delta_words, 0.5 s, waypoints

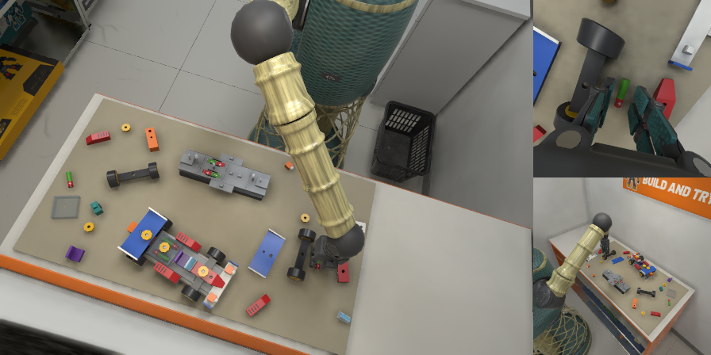R 270 1037 213, 0 100 0, 99 0 -15, 32. Base. Camera 1083, 10 91 41, 99 -11 0

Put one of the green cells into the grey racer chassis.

R down 17 tipaway 0 B500500500
